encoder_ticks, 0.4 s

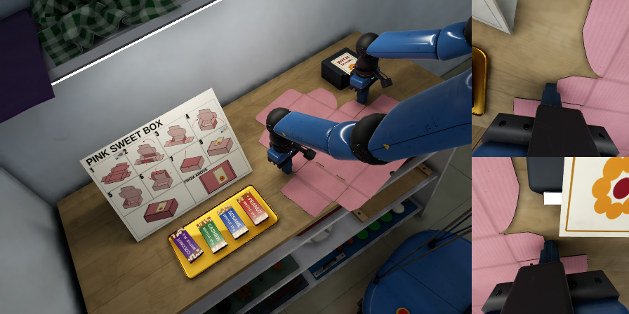R joints -3 27 41 0 -69 3, 561 -192 12, 0 0 -100, 0 -100 0, 0. L joints -3 28 40 0 -68 3, 563 192 12, 0 0 -100, 0 -100 0, 0. Torso joints 845. Base. Camera 82 612 927, 55 -30 -78, -66 -72 -19
2017,2360,2519,2048,1264,2079,0,2016,2368,2505,2047,1269,2081,0,845,0,0,2048

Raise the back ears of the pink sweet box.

2011,2336,2594,2049,1215,2084,0,2009,2343,2583,2049,1217,2087,0,845,0,0,2048
